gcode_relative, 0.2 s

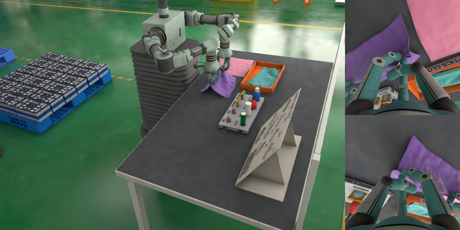R 454 -249 79, 0 0 -100, 4 100 0, 11, tips 0 24 112, 7 3 146, -8 3 146. L 461 -54 74, -1 1 -100, 1 100 1, 13, tips 0 -25 110, 10 -5 147, -6 0 145. Base. Camera 1060 -1712 990, -43 69 -58, 88 47 -9

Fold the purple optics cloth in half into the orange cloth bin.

T1 G91 G1 X0.6 Y0.1 Z12.7 A-0.2 B-0.1 C0.3 S7.1
T1 M100 (thumb) 0.0 0.0 1.5
T2 G91 G1 X-0.3 Y-0.1 Z13.5 A-0.5 B-0.1 C0.5 S0.0
T2 M100 (thumb) 0.0 0.1 -1.3
